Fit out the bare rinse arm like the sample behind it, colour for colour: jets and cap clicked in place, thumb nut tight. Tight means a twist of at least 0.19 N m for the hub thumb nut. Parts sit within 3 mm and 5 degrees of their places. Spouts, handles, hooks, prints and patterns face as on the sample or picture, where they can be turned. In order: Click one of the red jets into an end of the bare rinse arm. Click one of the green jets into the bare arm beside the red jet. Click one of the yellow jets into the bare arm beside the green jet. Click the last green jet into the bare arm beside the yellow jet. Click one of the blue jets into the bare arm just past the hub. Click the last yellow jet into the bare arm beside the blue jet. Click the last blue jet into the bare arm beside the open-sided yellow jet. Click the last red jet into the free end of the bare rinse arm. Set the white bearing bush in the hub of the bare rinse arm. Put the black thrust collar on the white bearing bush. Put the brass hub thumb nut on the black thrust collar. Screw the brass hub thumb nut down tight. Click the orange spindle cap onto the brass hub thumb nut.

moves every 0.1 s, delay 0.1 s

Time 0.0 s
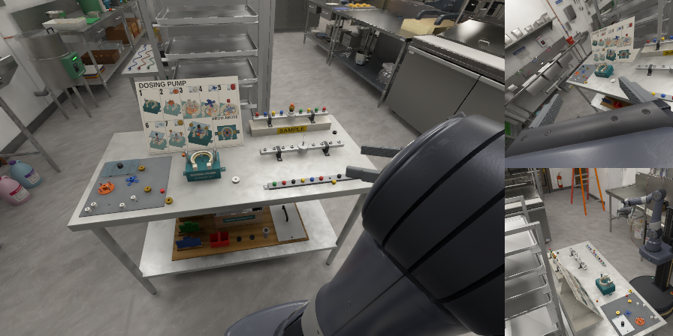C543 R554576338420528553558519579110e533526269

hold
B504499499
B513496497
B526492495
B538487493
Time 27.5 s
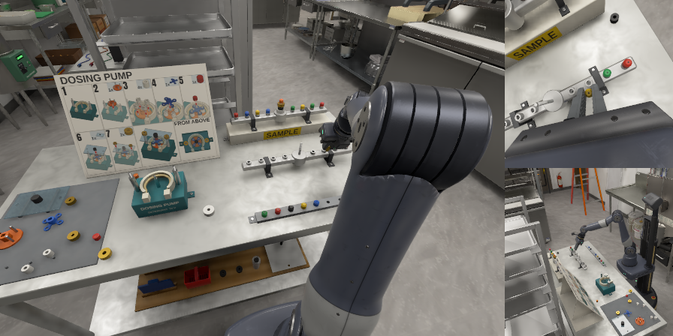C543 R564616400497587549600500507014e541532298

hold
R500500499
hold
R500500500
R500500505
R499502511
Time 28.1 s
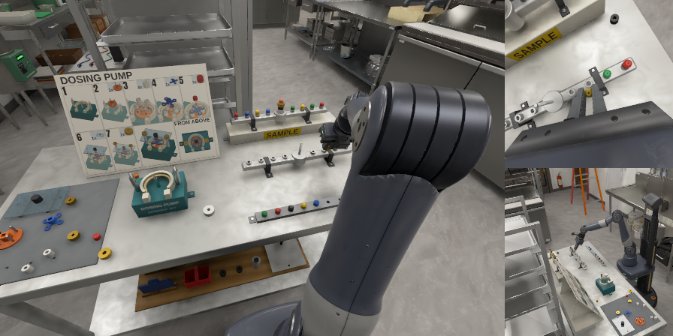C543 R564616401497587549600500507014e542532298

R499504511
R500505508
R500505504
R500506501
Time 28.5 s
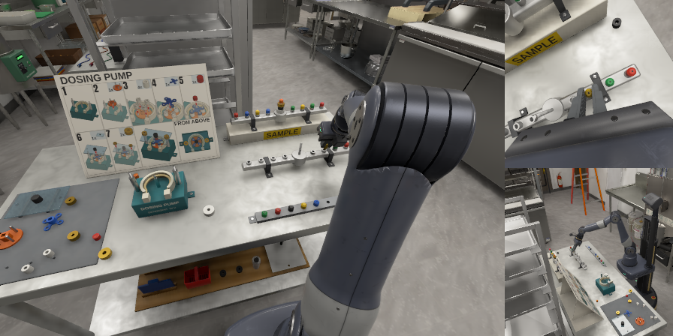C543 R564618405497587549600500507014e542534302

R500506500
R500506500
R500507499
R500509499
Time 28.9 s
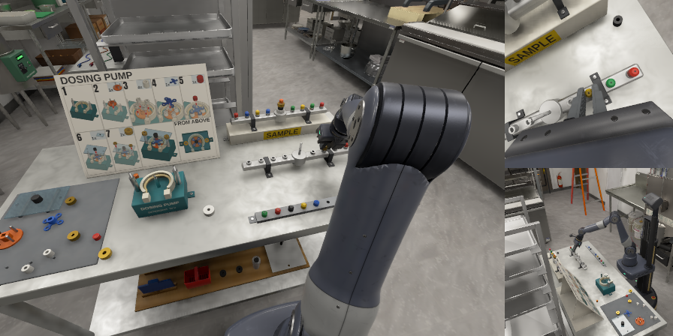C543 R564620406497587549600500507014e543534304

R500511499
R500512499
R500508499
R500504499
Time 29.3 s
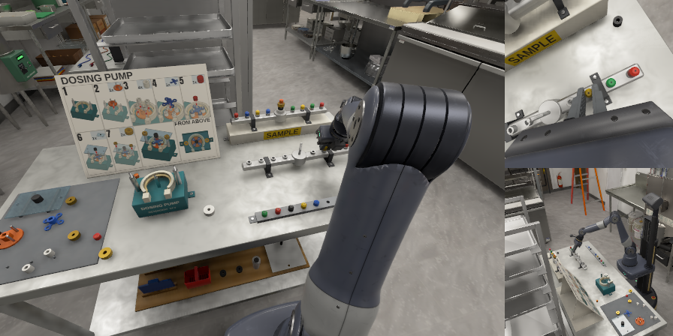C543 R564621406497586550600500507014e543534304

R500503499
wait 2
R500501499
R500499499
hold
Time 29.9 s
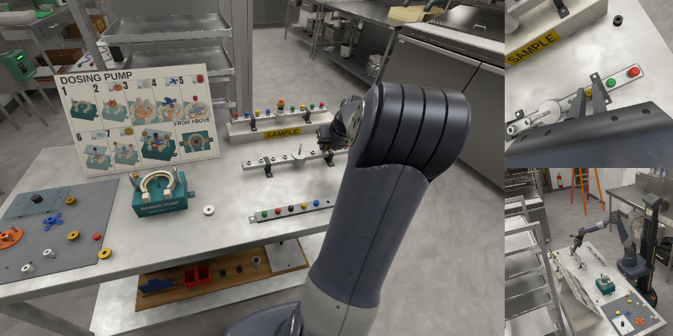C543 R564621406497587549600500507014e543534304

R500498499499500500514
hold
hold
hold
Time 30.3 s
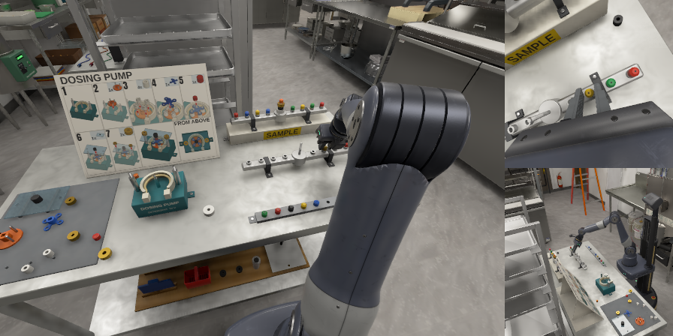C543 R564620406497587549600500507027e543534304

R500499498
R499493493
R495486485
R486484474500499500500
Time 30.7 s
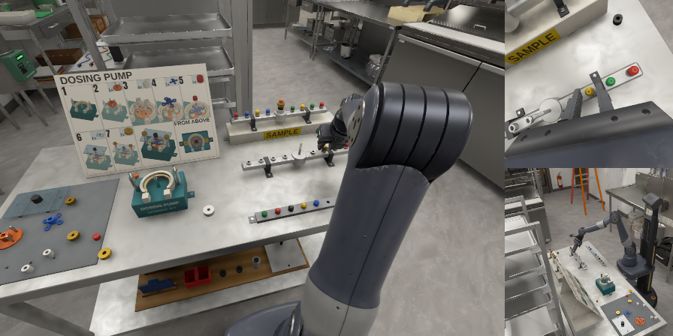C543 R564619404497588548600500507028e542534302

R477487465500497500500
R471493462500495500500
R467500462500494500500
R465503462499493501500
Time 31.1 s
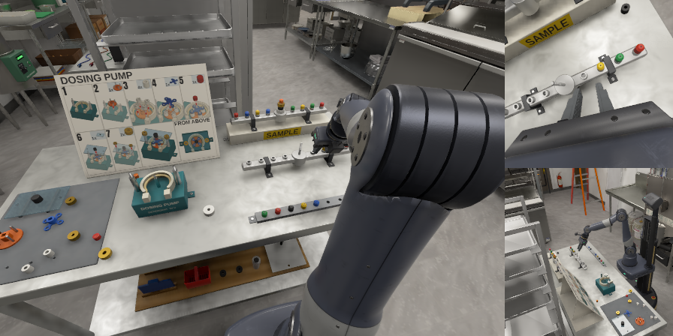C543 R555614391495587548599500511028e537529288

R465504463499492501500
R464505463499491500500
R463505462499490500500
R464505463499490500500
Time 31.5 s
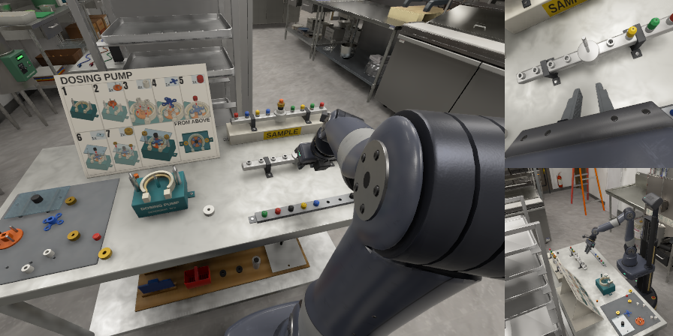C543 R539616374489588547597500522028e532526273

R465506463499489500500
R465507463499488500500
R465508463499488501500
R468508465500488501500
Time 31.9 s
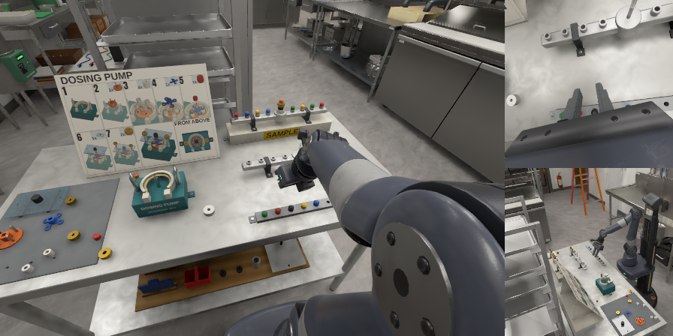C543 R523619358482588544592499538028e531527258

R471508469500488500500
R478507476499490500500
R487505485499494501500
R494502493499497501500
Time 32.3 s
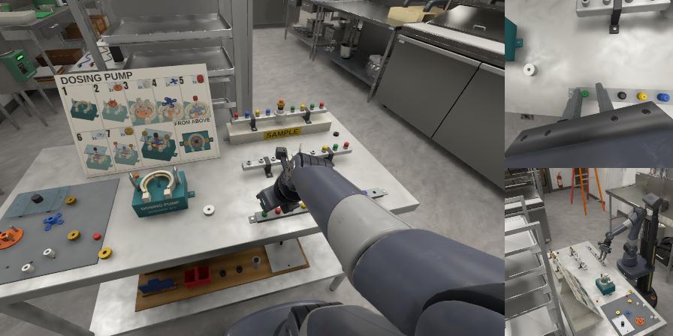C543 R511622344475588540585499553028e533528248

R498501497500498500500
R499500500
hold
hold
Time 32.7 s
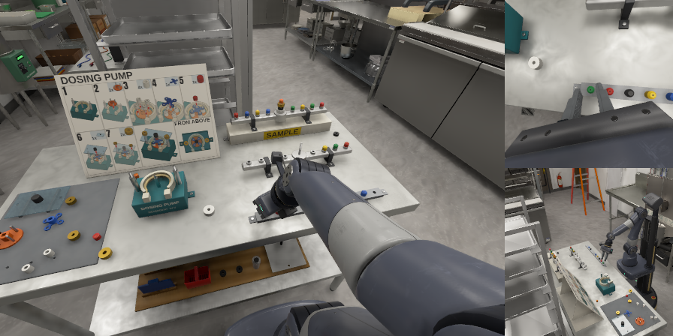C543 R509623342474588539583500556028e534529247

hold
R499508502
R498515504
R498517504
